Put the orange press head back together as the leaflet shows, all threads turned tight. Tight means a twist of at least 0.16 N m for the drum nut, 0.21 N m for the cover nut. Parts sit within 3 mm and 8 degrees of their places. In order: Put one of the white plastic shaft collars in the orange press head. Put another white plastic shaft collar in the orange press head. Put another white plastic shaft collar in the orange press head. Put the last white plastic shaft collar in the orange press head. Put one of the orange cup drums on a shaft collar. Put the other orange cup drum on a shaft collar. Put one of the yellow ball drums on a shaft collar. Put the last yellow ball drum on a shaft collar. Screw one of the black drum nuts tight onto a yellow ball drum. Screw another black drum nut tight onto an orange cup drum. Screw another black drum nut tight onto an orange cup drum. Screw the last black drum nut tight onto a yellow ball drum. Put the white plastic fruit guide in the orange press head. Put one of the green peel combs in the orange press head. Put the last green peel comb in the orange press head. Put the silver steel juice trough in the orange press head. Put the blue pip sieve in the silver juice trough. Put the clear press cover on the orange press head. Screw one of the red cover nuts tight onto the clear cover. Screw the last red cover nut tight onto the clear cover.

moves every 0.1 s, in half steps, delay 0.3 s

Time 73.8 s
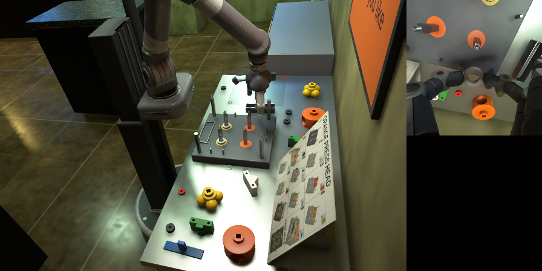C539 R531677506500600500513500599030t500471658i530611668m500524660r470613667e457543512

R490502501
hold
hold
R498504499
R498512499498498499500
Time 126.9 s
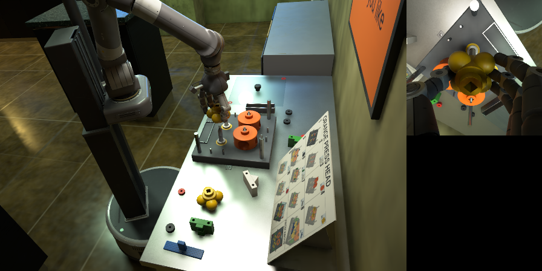C539 R492665489500600499452500587061t500452676i530542678m500536678r470542678e409546506

R498524499
R500520500
R500512500
hold
R500498500
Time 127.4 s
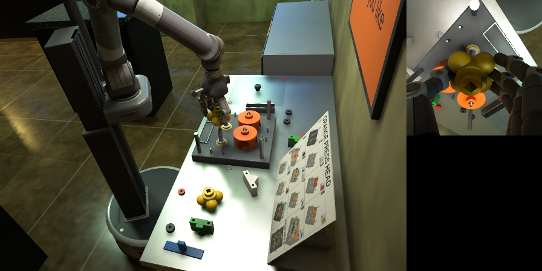C539 R492670489499600499452500587061t500452676i530542678m500536678r470542678e411547503

hold
hold
R498502499
R497508498
R498516499
R500522500
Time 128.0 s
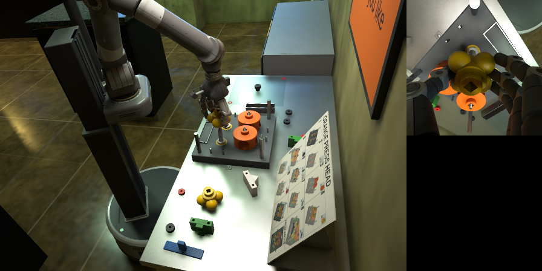C539 R492671489500600499451500587061t500452676i530542678m500536678r470542678e411547503

R499524502
R499524502
R500524500
R500526500
R500534500
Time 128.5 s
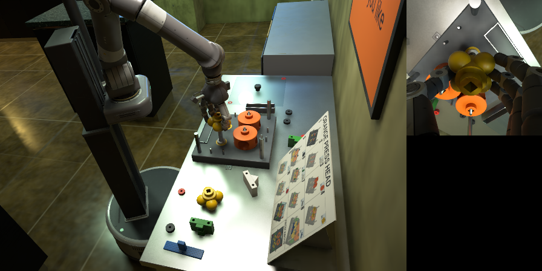C539 R492677489499600500451500587061t500452676i530542678m500536678r470542678e414549500

R500542500
R500544500
R500540500
R500530500
R499518502
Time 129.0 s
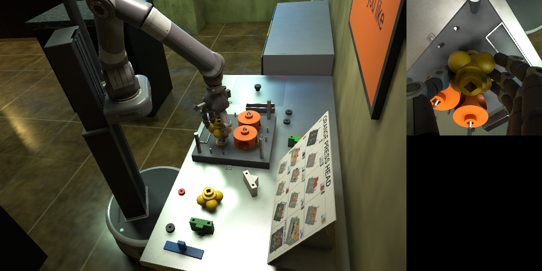C539 R492687489499600500452500587061t500452676i530542678m500536678r470542678e419553495

hold
R500500500
hold
hold
hold
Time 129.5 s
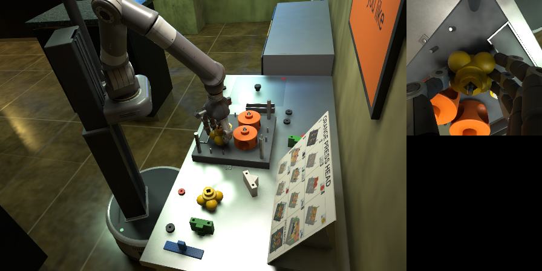C539 R492693489500600499452500587061t500452676i530542678m500536678r470542678e421555493

Rt500510499i500493499m500497499r500493499
Rt500502500i500499500m500499500r500499500
R500498500t500499500i500501500m500501500r500501500
Rt500498500i500503500m500503500r500503500
Rt500497500i500504500m500504500r500504500
R500496500t500494500i500508500m500510500r500508500
R500480500t500484500i500515500m500520500r500515500
R498460499i500516500m500521500r500516500
R499442494502502501500t500491500
R498430485502506501500
R495428464500516500500m500503500
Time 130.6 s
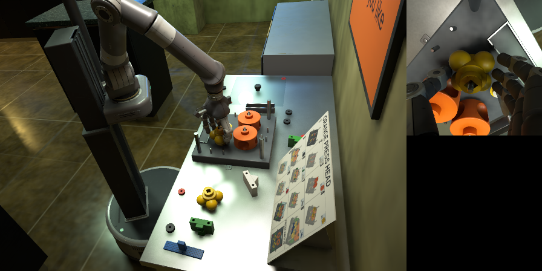C539 R492690489500600499451500587086t500442676i530554679m500551678r470554678e419553495

R489434441500526500500
R485458422500536500500
R485486408500542500500e488508474
R485508403502542501500
R482522404500542500500
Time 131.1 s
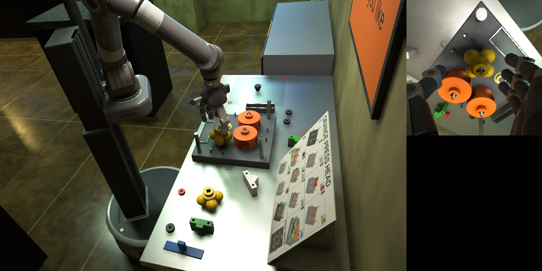C539 R490671479500600500466500594102t500436676i530562678m500562678r470562678e410548501

R483530407498542499500
R484534409498540499500
R484538409500540500500
R485538411499540502500
R485536415497540501500
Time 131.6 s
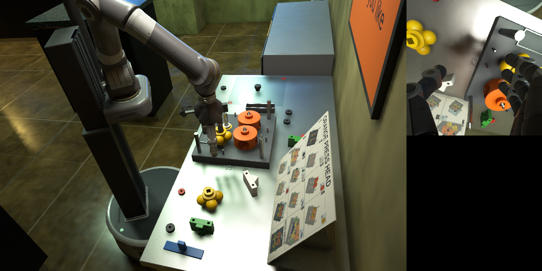C539 R485675453500600500506500600102t500436676i530562678m500562678r470562678e411554489

R485534418498538499500
R486530425498534499500
R486528435498528499500
R491520450498522499500
R495514464497516501500
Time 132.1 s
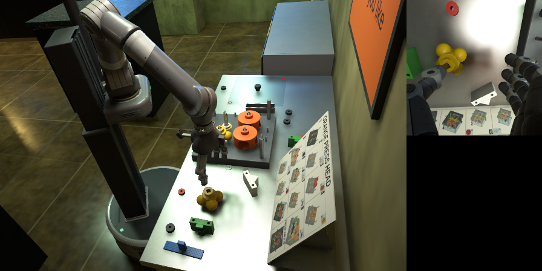C539 R481686428500600501543499590103t500436676i530562678m500562678r470562678e415564477

R497508479497508501500
hold
hold
R499498502500500500500
hold
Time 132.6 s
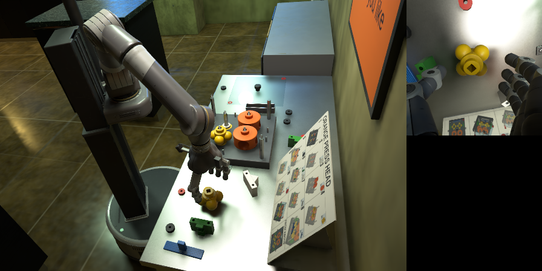C539 R479690418500600500557500582103t500436676i530562678m500562678r470562678e416568473

R500504500t500505500i500497500m500495500r500496500
R500520500t500513500i500489500m500488500r500488500
R500540500i500489500m500488500
R500552500t500509500i500489500m500488500r500488500e504524479
R498554499i500488500m500488500r500488500
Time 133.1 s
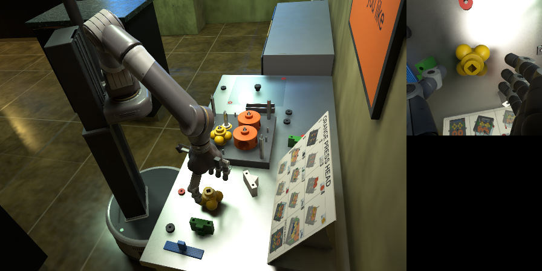C539 R479692418500600500557500582094t500440676i530559678m500558678r470558678e416569472

R497544501t500503500i500489500m500495500r500490500
R499530502t500508500i500495500m500495500r500495500
R500514500t500500499i500500499m500499500r500499500
R500504500t500504499i500498499m500497499r500498499
Rt500511498i500493499m500494499r500493499
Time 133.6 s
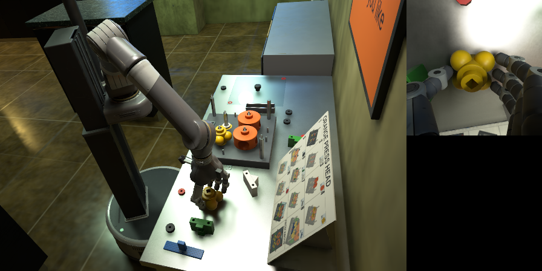C539 R479704418500600500557500582071t500450676i530543678m500544678r470543678e418575467

Rt500519497i500490499m500490499r500489498
hold
R500498500t500520497i500487498m500492499r500486498
R500492500r500485498
R500482500r500486498
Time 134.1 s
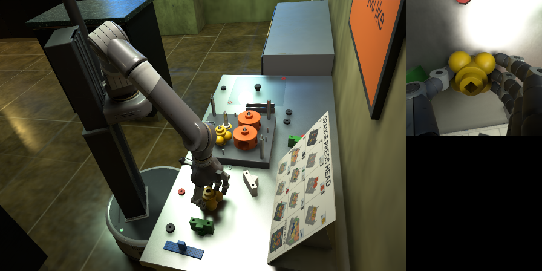C539 R479705418500600500557500582061t500453675i530543678m500537677r470543678e418575467

R500472500t500519497
R500466500
R500468500t500518497i500488498m500494499r500487498
R500474500t500517497
R500484500t500517498i500489499
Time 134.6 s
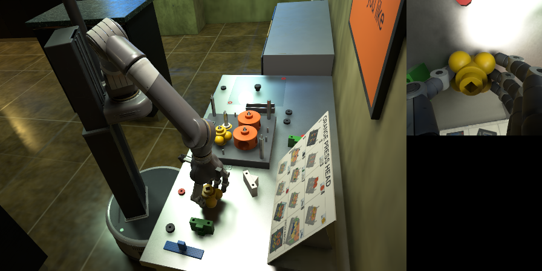C539 R479700418500600500557500582061t500453675i530542678m500537677r470542678e417573469

hold
hold
hold
R501478506500498500500
R502456515500494500500
R507444538498488499500
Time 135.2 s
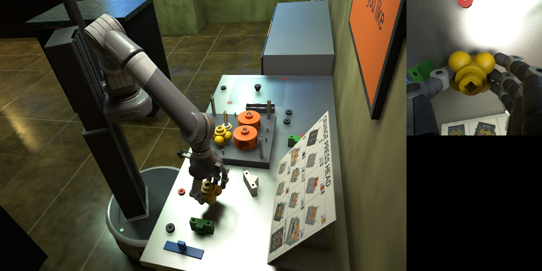C539 R479696418500600500557500582061t500452676i530542678m500536677r470542678e417571470

R512446560500482500500
R517450579500474500500m500496499r500489498
R519454590500470500500
R519460597502470501500
R520466600502468501500
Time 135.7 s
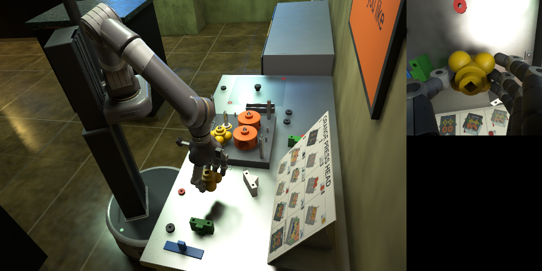C539 R481684428500600500547500588061t500452676i530542678m500536677r470542678e414561480

R522472601502466501500e492474542
R522474601502468501500e493478538
R520474600502468501500
R522474601500466500500
R522474601500468500500
